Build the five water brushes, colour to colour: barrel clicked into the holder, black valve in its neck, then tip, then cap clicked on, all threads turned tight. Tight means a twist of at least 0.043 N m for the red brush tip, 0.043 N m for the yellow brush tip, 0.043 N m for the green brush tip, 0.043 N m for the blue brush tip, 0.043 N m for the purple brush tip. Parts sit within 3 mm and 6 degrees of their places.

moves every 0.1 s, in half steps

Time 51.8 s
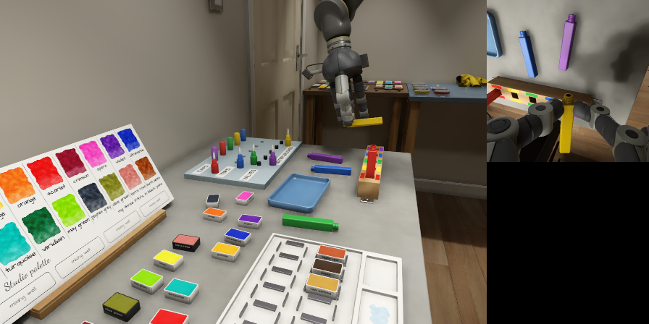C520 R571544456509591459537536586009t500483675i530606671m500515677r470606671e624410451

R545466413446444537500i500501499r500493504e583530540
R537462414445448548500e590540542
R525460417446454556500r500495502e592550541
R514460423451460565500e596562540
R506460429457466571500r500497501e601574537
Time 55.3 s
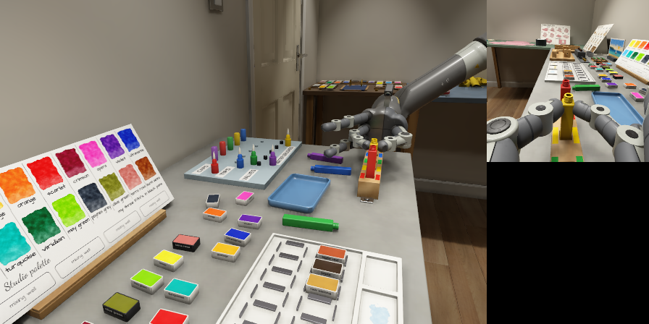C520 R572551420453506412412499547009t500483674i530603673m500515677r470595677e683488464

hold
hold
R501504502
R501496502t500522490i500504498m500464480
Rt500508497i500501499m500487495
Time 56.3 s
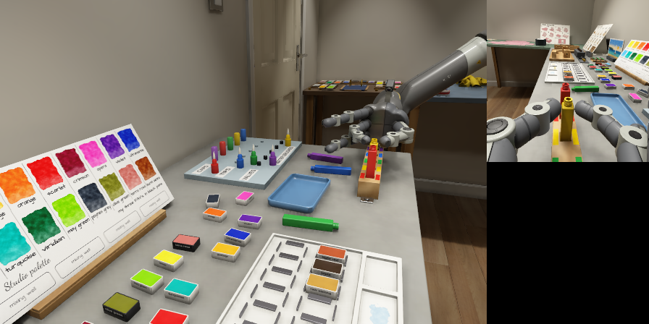C520 R574548422453508412412499547017t500479675i530604673m500519678r470595676e684486464

R503448511507490496500i500511492r500522487e497452509
R489436493517480493500t500496501i500516488m500504500r500523486e475432520
R472452469530464489500i500512491r500515489e425420535
R455472449542450487500i500510492r500510492e370406541
R447488441550444491500r500506495e343398533
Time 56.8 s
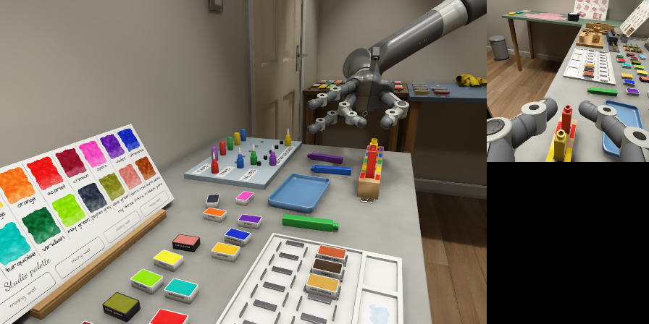C520 R568537415484535408401498517026t500475676i530623659m500524678r470622660e669466471

R449498436551444495500i500503497e335406514
R454506437552444501500r500502498e340412496
R453514435552444507500
R451514433550444514500i500503497
R450518431550442521500r500503497
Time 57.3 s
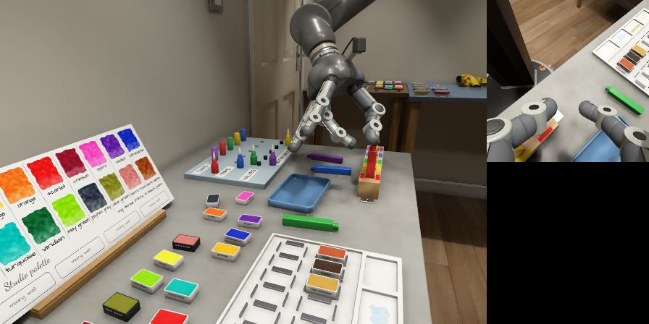C520 R555540397524575439408498462026t500474676i530622660m500524678r470622660e625442468

R453522428550440527500
R454526424548440534500e377436418
R454532422546438541500e389442410
R454536424542436548500i500504496e405446405
R455540428534436550500e419454405
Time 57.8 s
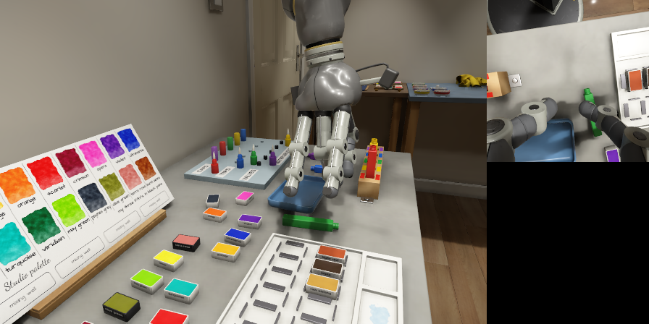C520 R541550378512599490447498415026t500474676i530622660m500524678r470622659e591425445

R466538441523448543500e440470424
R478532461512464532500i500503497
R490520482505482517500
R499508496i500503497
R501502502499500502500
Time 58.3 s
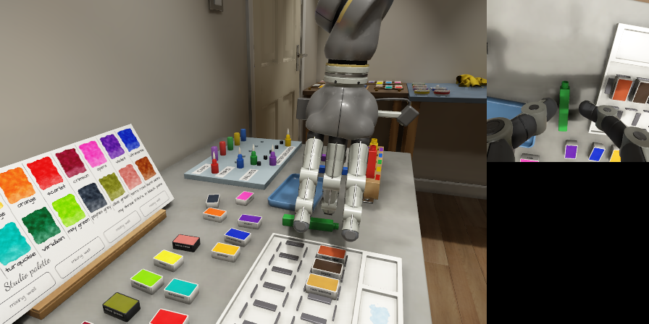C520 R537556370494600500469498405026t500474676i530621660m500524678r470622659e581422433

hold
R502500501i500503497
hold
hold
R501514502i500503497
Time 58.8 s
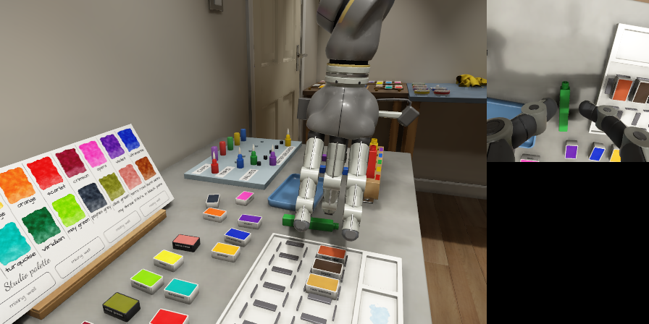C520 R537556370493600499469497405026t500474676i530620661m500524678r470622659e581422433

R501530502
R501540502501500498500i500503497
R501542502t500503500i500506495m500496500r500502498
R501532502t500507498i500505496m500490497r500501499
R501520502t500503500i500506495m500497500r500503498
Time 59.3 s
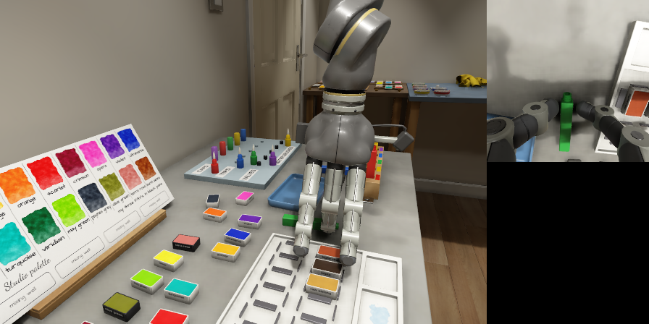C520 R537566371495600500469498405017t500478675i530622659m500518677r470621660e576428432

R500508500t500508497i500502498m500489496r500502498
Rt500499501i500502498m500503502r500503497
Rt500498501m500503501
Ri500503497m500505502
Rt500497501
